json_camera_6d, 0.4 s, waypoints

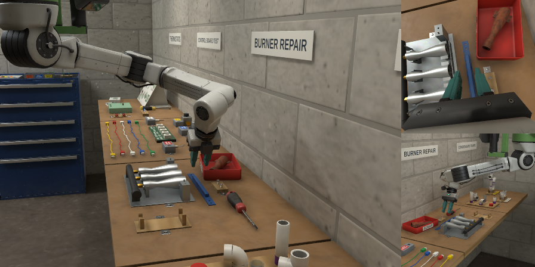R -3 89 1307, -13 72 68, 97 -6 25, 32. Base. Camera 481, 1 -97 -23
{"arm": {"position": [-0.003, 0.089, 1.307], "rotation": [-0.218, -0.690, 0.690, 0.967, -0.055, 0.250], "gripper": 0.032}, "base": [0.000, 0.000, 0.000]}

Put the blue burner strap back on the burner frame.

{"arm": {"position": [-0.003, 0.155, 1.317], "rotation": [-0.212, -0.696, 0.686, 0.968, -0.052, 0.246], "gripper": 0.032}, "base": [0.000, 0.000, 0.000]}
